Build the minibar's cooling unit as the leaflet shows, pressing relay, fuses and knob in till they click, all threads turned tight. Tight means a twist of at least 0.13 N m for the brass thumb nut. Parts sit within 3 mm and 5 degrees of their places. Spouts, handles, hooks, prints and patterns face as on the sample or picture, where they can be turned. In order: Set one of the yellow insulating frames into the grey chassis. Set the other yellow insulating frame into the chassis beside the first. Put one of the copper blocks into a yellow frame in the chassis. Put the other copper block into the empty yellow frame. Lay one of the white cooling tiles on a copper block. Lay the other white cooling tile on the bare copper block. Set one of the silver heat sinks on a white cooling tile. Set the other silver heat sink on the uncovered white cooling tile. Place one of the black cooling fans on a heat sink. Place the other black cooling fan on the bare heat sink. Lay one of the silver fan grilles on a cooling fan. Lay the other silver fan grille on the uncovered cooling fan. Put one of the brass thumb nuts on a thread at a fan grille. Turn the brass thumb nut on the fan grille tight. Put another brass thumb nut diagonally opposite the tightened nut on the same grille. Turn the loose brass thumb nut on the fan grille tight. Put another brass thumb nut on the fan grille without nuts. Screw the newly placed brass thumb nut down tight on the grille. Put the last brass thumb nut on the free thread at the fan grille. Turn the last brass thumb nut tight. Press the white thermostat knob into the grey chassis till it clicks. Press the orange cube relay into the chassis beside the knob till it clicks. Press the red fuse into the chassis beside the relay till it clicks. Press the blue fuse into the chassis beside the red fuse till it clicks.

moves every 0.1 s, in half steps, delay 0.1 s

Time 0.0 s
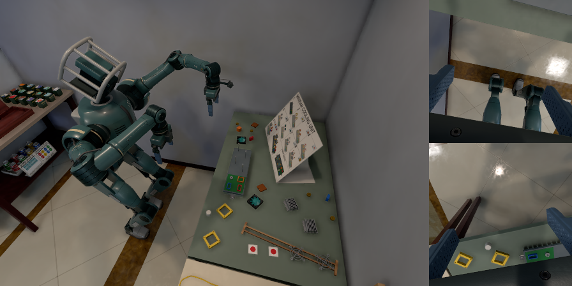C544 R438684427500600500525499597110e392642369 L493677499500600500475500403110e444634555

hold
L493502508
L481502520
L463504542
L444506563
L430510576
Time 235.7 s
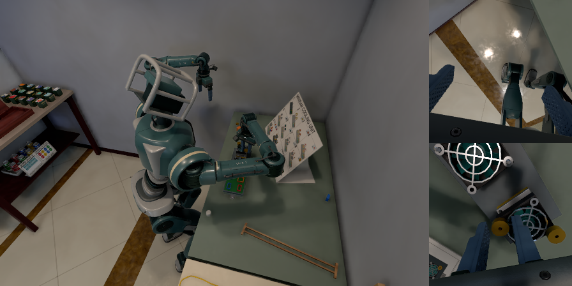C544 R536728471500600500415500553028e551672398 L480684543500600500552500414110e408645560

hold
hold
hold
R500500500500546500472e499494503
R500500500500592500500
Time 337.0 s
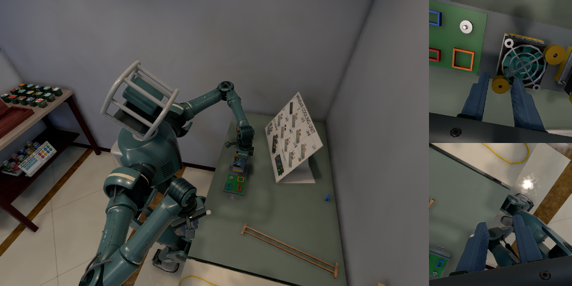C544 R472685338500600500411500454031e423661291 L530729447500600500516500599028e510662518

L500500500500390500500
L500500500500390500500
L500500500500390500500
L500500500500390500500e499490498
L500500500500398500500
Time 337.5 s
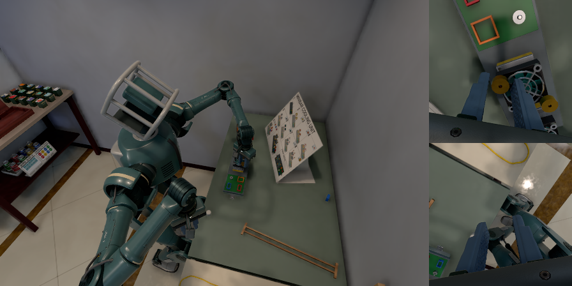C544 R472685338500600500411500454031e423661291 L530729447500600500425500566028e509661518

L500500500500436500500
L500500500500476500500
hold
hold
L500500500500544500472
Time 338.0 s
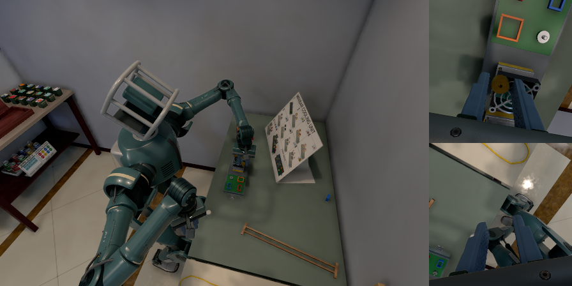C544 R472685338500600500411500454031e423661291 L530729447500600500403500523028e509659518

L500500500500588500500
L500500500500608500500
L500500500502610499500e501498497
L500500500502612499500
L500500500500608500500
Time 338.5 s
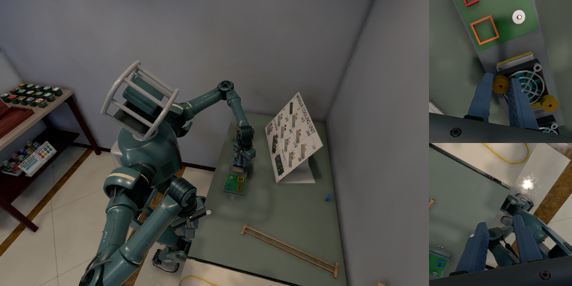C544 R472685338500600500411500454031e423661291 L530729447500600500441500580020e510661518

L500500500500582500500
L500500500500556500500
L500500500500542500500
L500500500500538500500
L500500500500538500500
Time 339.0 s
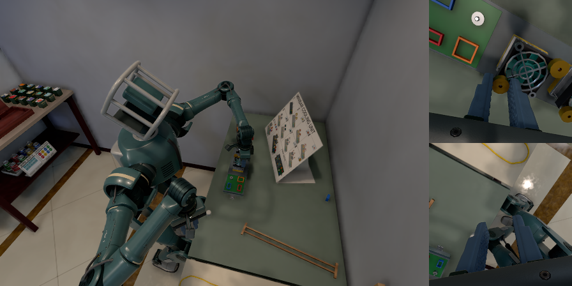C544 R472685338500600500411500454031e423661291 L530729447500600500504500600020e510662518

L500500500500538500500
L500500500500538500500
L500500500500538500500e500496500
L500500500500486500500
hold
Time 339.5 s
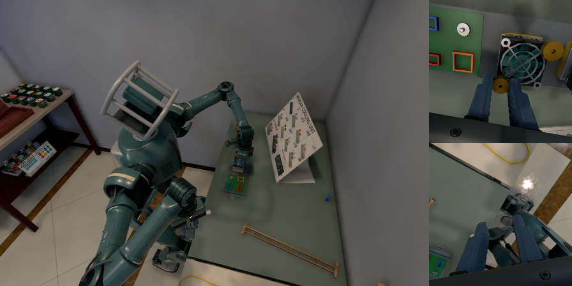C544 R472685338500600500411500454031e423661291 L530729447500600500536500593020e510662518

hold
hold
hold
L500500500500546500500
L500500500500584500500
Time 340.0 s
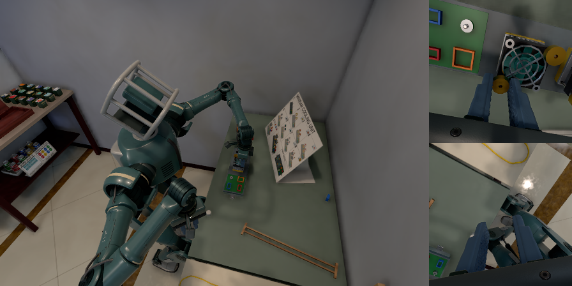C544 R472685338500600500411500454031e423660291 L530729447500600500527500596020e510662518

L500500500500566500500
L500500500500526500500
hold
hold
L500500500500548500500
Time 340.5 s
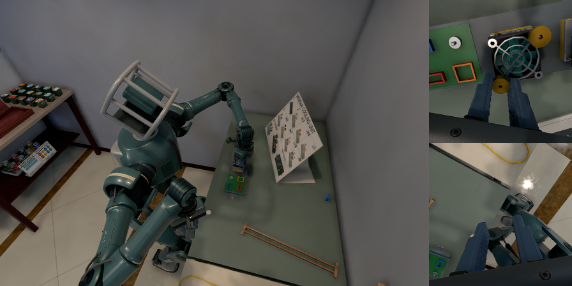C544 R472685338500600500411500454031e423660291 L530729447500600500560500580020e510663518

L500500500500586500500
L500500500500566500500
L500500500500526500500
hold
hold
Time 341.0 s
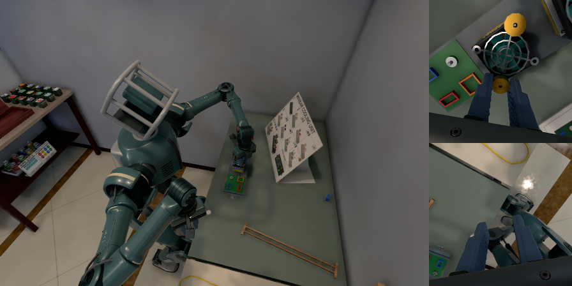C544 R472685338500600500411500454031e423660291 L530729447500600500587500549020e510664519

L500500500500502500511
hold
hold
hold
L500492500
L500478500
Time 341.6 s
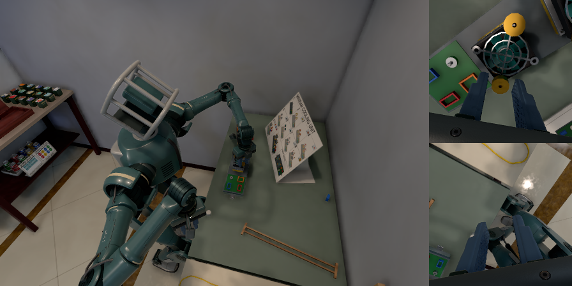C544 R472685338500600500411500454031e423660291 L530729447500600500587500549031e510664519

L488470484500502500510
L466472457500504500500e515478466
L450482433500508500500e524474444
L440496422500510500500
L439506419500508500500
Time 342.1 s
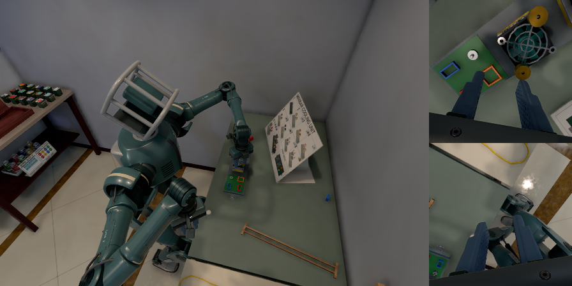C544 R472685338500600500411500454031e423661291 L524723439500600500589500546041e512659513

L436512418500508500500
L438516417500510500500
L436518418498510501500
L439518419498510501500
L439518419498508501500
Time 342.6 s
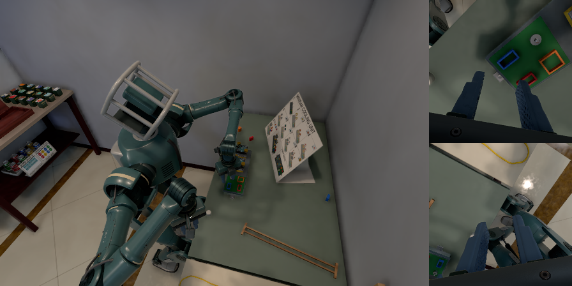C544 R472685338500600500411500454031e423661291 L508726417500600500593499538041e520659490

L439520419501508502500e502502399
L439524420500508500500
L441532424500510500500
L446542429498508501500
L458544445498506501500
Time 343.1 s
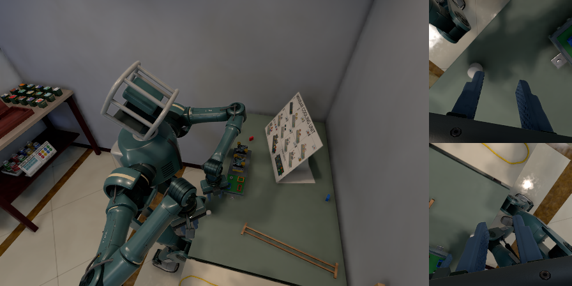C544 R472685338500600500411500454031e423661291 L491733396500600501595500530041e520661463

L476538469
L492526488
L498512496
hold
hold
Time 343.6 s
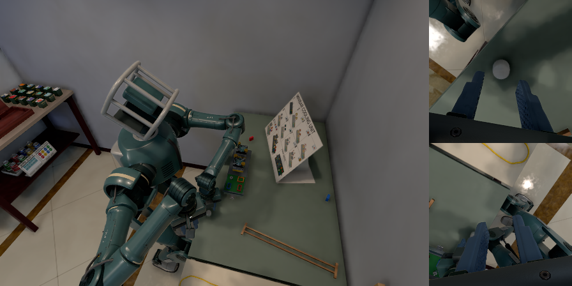C544 R472685338500600500411500454031e423661291 L486741388500600500596500528041e518666453

hold
L500510504
L499524507
L498536505
L499542503
L498536501
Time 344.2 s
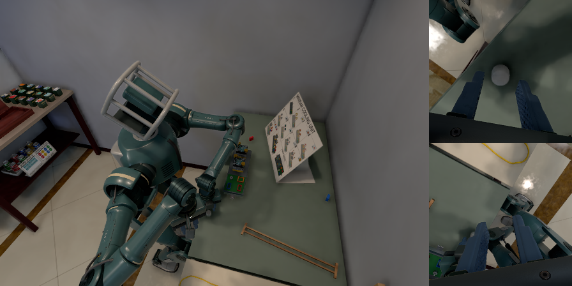C544 R472685338500600500411500454031e423661291 L485745389500600500596500528041e518669453

L500524500
L500510500
hold
hold
L500500500500502500460
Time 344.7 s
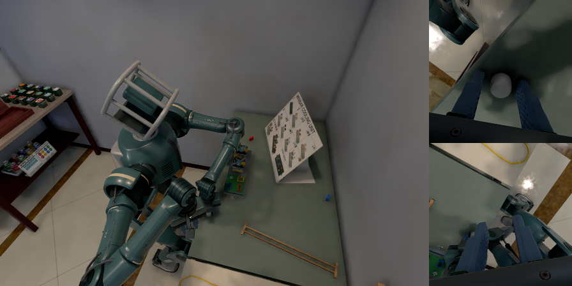C544 R472685338500600500411500454031e423661291 L485751389500600500596500528041e518672452

hold
L500500500500500500500
hold
hold
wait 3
L500486500
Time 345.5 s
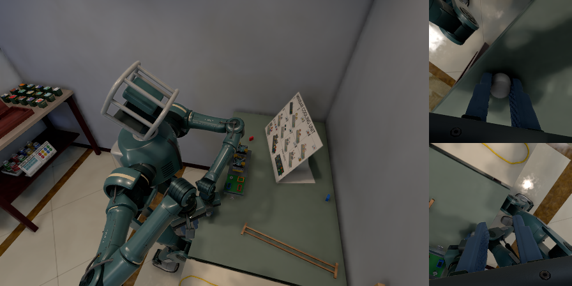C544 R472685338500600500411500454031e423661291 L485751389500600500596500527023e518672452

L504470503
L514452520500506500500
L526440541500514500500
L538442560500520500500
L545454571502522499500
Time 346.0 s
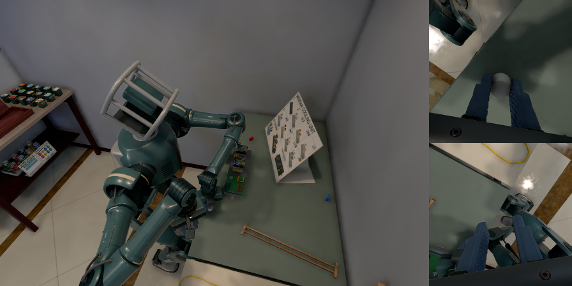C544 R472685338500600500411500454031e423661291 L488742393500600500597500523023e519666458

L549464579502524499500
L552470579500526500500
L553474581501526502500e495484600
L553478581502526499500e489484601
L553482583502528499500
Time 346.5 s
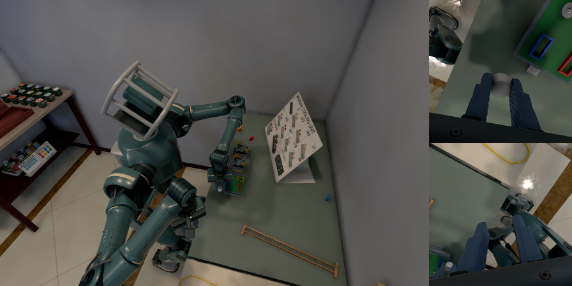C544 R472685338500600500411500454031e423661291 L501732413500600500600500501023e521661484

L553490583502528499500
L548508577500524500500
L542526564500520500500
L525534539502514499500
L511532513
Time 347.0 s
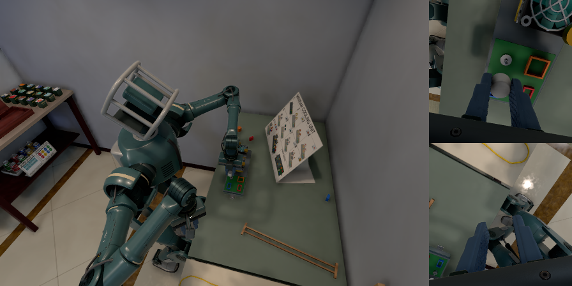C544 R472685338500600500411500454031e423661291 L514732434500600499598500478023e515663508

L501520502
hold
hold
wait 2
L500502500
L500506500
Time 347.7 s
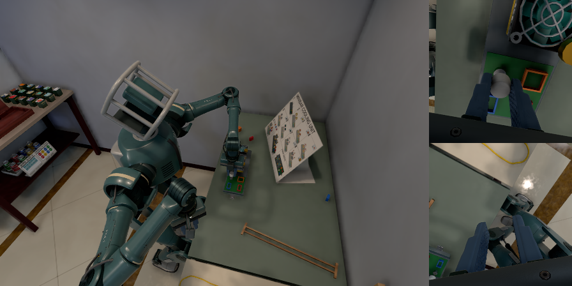C544 R472685338500600500411500454031e423661291 L515736436500600500597500475023e515665509

L498508501
L498510501
L498510501
L500510500
L500510500
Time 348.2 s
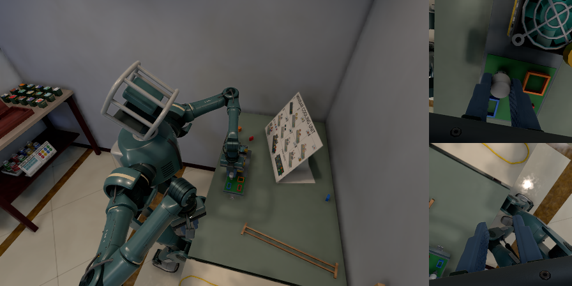C544 R472685338500600500411500454031e423661291 L515738436500600500597500475023e515666509

L500512500
L500512500
L500510500
L500508500
L500500500
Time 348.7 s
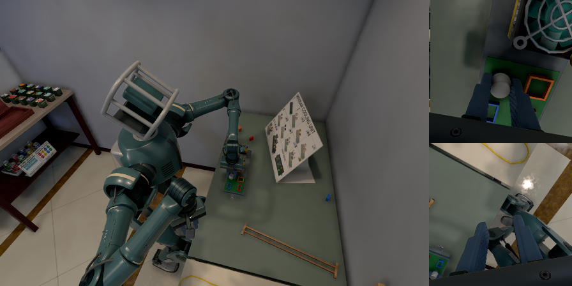C544 R472685338500600500411500454031e423661291 L515741436500600500597500475023e516667508

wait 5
L500504500
L500508500
L500514500
L500520500
L500524500
L500528500
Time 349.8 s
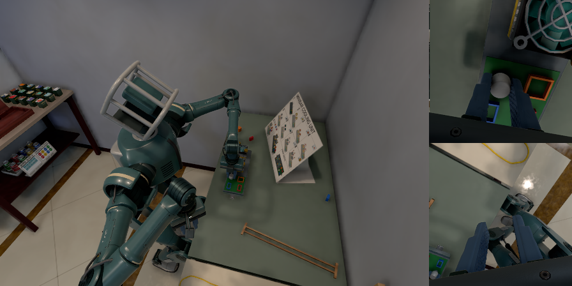C544 R472685339500600500411500454031e423661291 L515741436501600500597499475023e516667508

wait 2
L500532500
L500534500
L500538500499500503500
L500540500
hold
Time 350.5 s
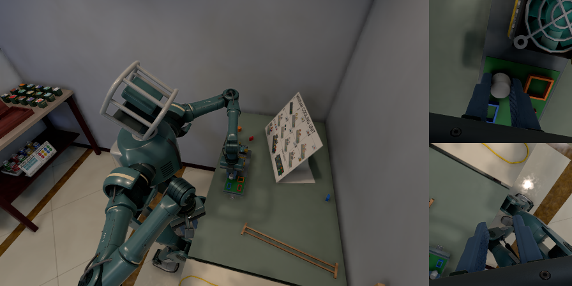C544 R471685339500600500411500454031e423661291 L515741436501600500597499475023e516668508

hold
L500526500
L500518500
L500508500
L500500500
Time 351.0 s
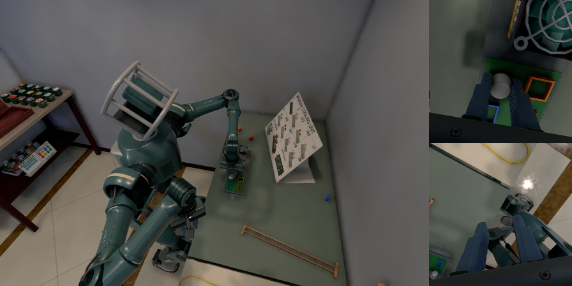C544 R472685338500600500411500454031e423661291 L515742436500600500597500475023e516668508

L500498500
hold
hold
hold
L500498500502500499510
L500498500502500499508
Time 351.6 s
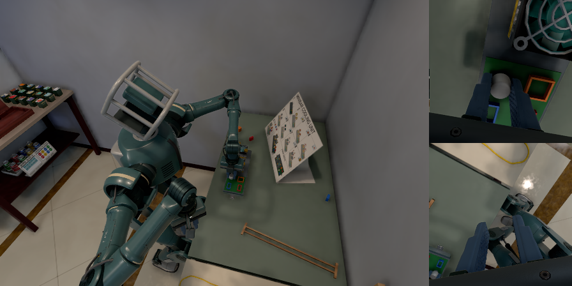C544 R472685338500600500411500454031e423661291 L515742436500600500597500475023e515668509

hold
hold
L500498500
L500486500
L501466502500500500510
L502440513500502500500
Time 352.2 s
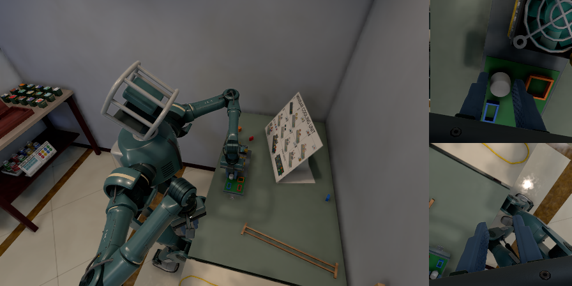C544 R472685338500600500411500454031e423661291 L515740436500600500597500475031e516667508

L505422529500504500500
L511430559500510500500
L515452586501514502500e446488586
L517476600501516502500e435502591
L520492606500516500500e428512586
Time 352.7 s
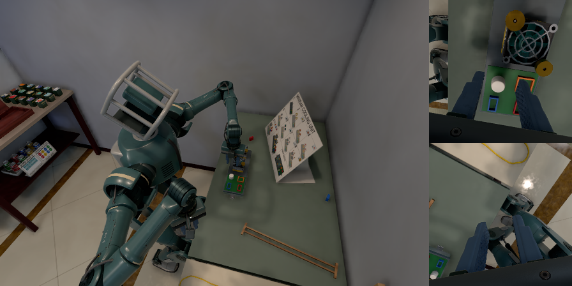C544 R472685338500600500411500454031e423661291 L517724447500600500595500469041e507662521

L518502607500518500500e424524581
L518504607502518499500
L519508609502518499500
L520510606502518499500
L520510606503518501500
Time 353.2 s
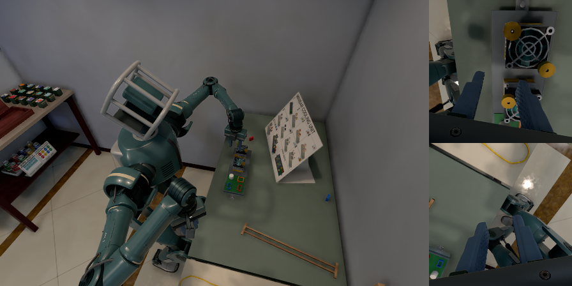C544 R472685338500600500411500454031e423661291 L521724475500600499589500454041e487668542

L520510606501518502500
L521510608500518500500
L518510607502518499500
L518508607502518499500
L520510606502518499500
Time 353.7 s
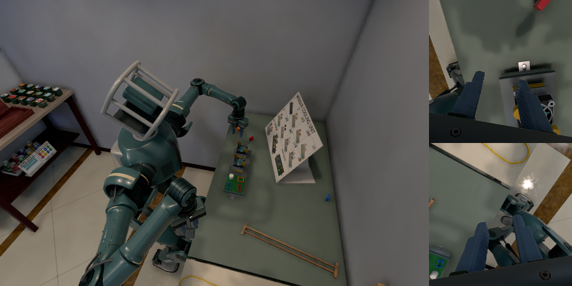C544 R472685338500600500411500454031e423661291 L526726504500600499581500441041e468674551

L520516606502518499500e463514507
L519520604500518500500e473516504
L518530598500516500500
L516538588502514499500
L511540559502510499500
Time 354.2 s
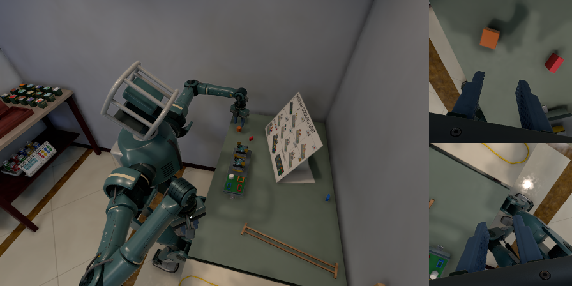C544 R472685338500600500411500454031e423661291 L531731531500600499570499429041e460678554

L506534530502506499500
L503520510
hold
hold
hold
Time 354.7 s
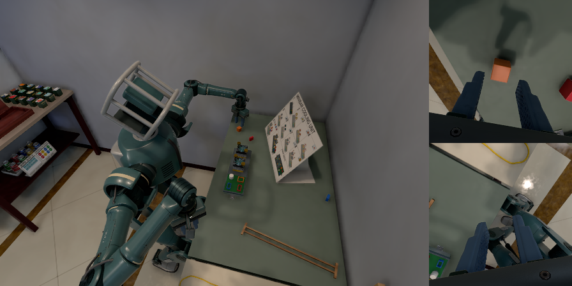C544 R472685338500600500411500454031e423661291 L533738540500600500567500425041e459678554

L500512500
L500524500
L500536500
L500542500
L500536500
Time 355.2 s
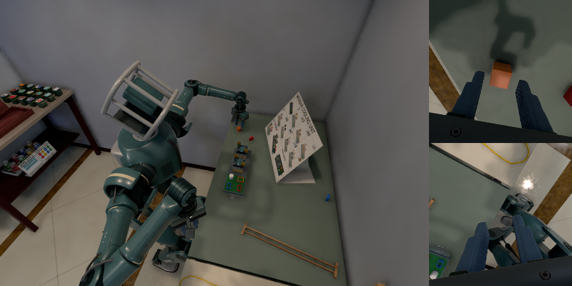C544 R472685338500600500411500454031e423661291 L533744540500600500567500425041e460677554

L502524499
hold
hold
hold
L500500500500500500460
hold
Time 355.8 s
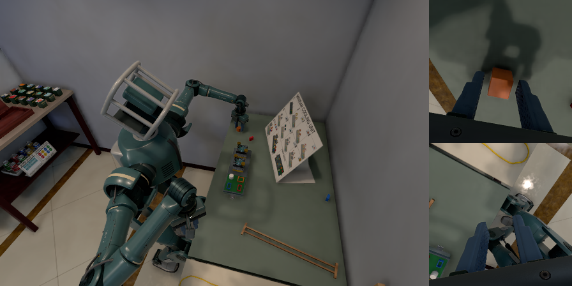C544 R472685338500600500411500454031e423661291 L533748540500600500567500425041e461677553

hold
hold
hold
hold
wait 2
L500482500
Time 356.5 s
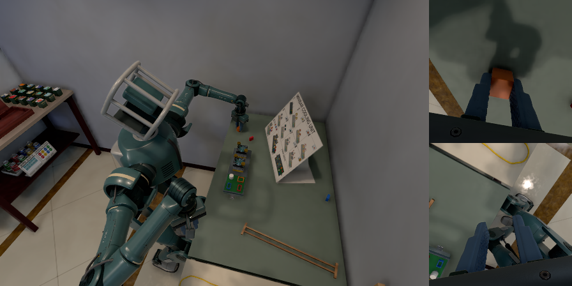C544 R472685338500600500411500454031e423661291 L533748540500600500567500425024e461677553

L499460498
L498432492500502500500
L498410483500506500500
L498404463500510500500
L496410442500516500500
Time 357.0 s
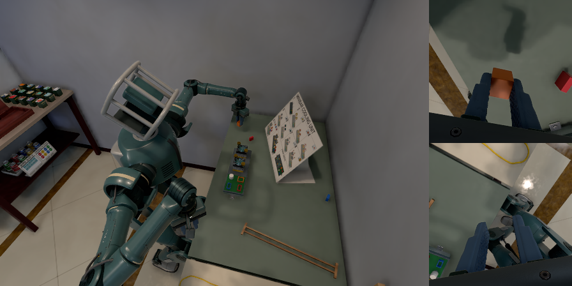C544 R472685338500600500411500454031e423661291 L533732537501600500564500424024e459677554

L497428419499520503500
L494446405499524503500
L494468396500526500500
L494484390500528500500
L493494388498530501500
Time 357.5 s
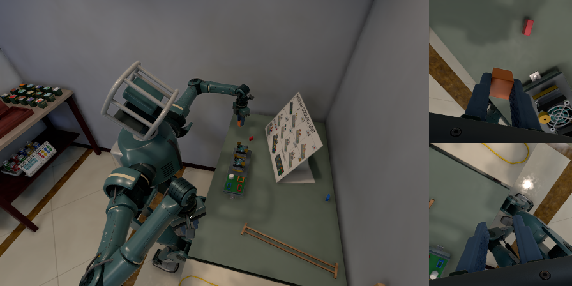C544 R472685338500600500411500454031e423661291 L531717514501600501547500412024e466674552

Re500502500 L493498388498530501500e558476477
L493500388498530501500
L494498390500528500500
L493502388498528501500
L493500388498530501500
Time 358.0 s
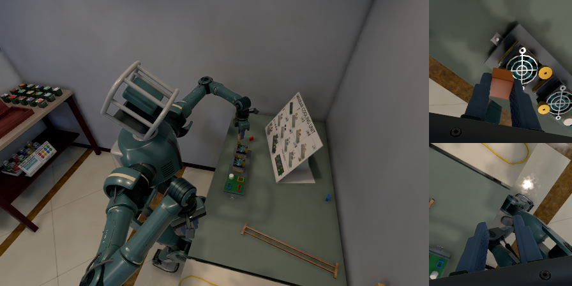C544 R472685338500600500411500454031e423661291 L529717484500600501522501403024e483668545

L493500388500530500500e575474439
L493502388499528498500e572470432
L494504390497528499500e566472426
L494510390498528501500
L494520392500528500500
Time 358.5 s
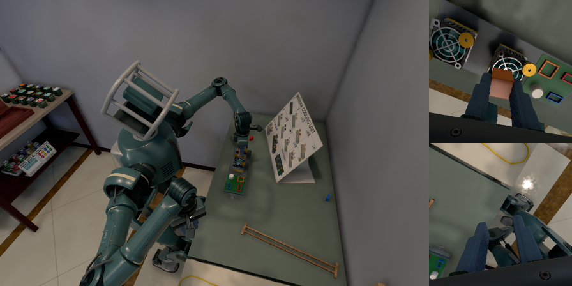C544 R472685338500600500411500454031e423661291 L528717455500600500495500400024e502661528

L494534396500528500500
L495556416497522499500
L496574442497514499500
L498568472498508501500
L500548491
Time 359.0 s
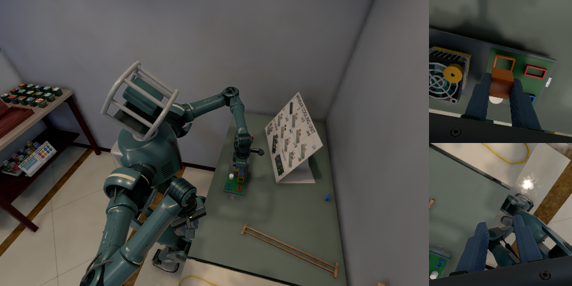C544 R472685338500600500411500454031e423661291 L526731433500600500476500403024e516664507

L500526500
hold
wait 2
L501500502
L501502502
L500506500
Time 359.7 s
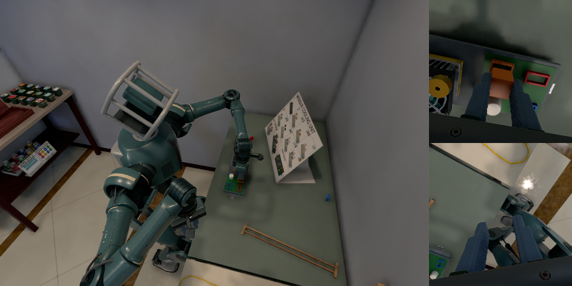C544 R472685338500600500411500454031e423661291 L527736433500600500476500403024e517667506

L500508500
L500510500
L500510500
L500510500
L500508500
